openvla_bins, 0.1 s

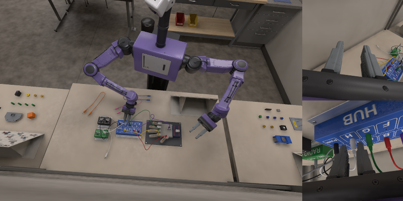R -196 160 1130, -26 91 32, 95 31 -10, 19. L 246 188 809, -77 63 -11, -62 -71 34, 36. Base. Camera 1960, 6 -47 -88

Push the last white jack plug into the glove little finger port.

130 117 123 128 128 128 52 128 128 128 128 128 128 98 128 128 128
